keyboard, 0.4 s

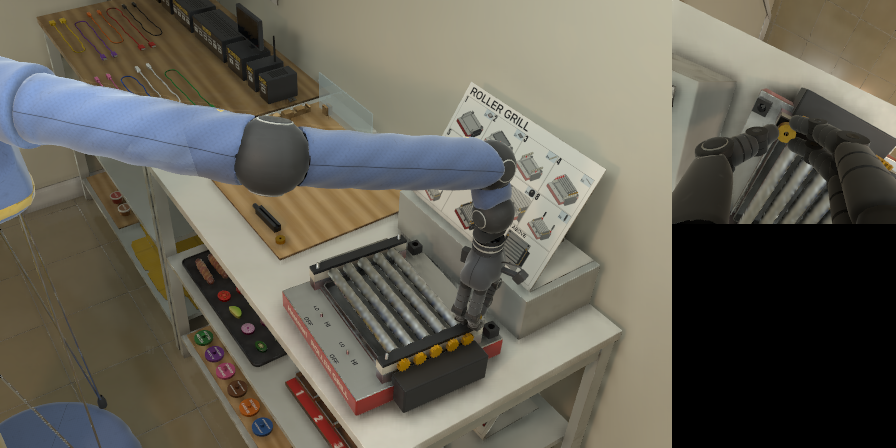R 287 1142 1116, 0 100 1, -61 1 -79, 11, tips 0 -18 175, 15 16 176, -15 16 176. Base. Camera 2160, 0 63 78, 100 0 0

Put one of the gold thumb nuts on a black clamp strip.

> d1 s1 e43 x11
